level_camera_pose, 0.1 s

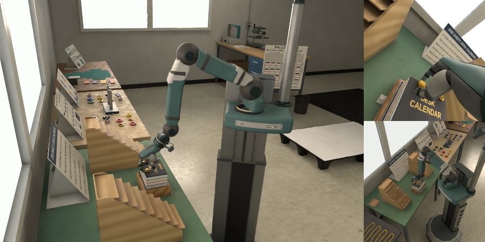R -149 788 1270, 0 100 0, -99 0 -15, 14, tips 16 27 124, 15 69 126, 6 45 70. Base. Camera 1750, 1 38 92, 100 -2 0
R463697567500600500401500485014t500500500i500500500m500500500 B500500500

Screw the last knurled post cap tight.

R463697567500600500401500485010t485504500i513496500m500500499
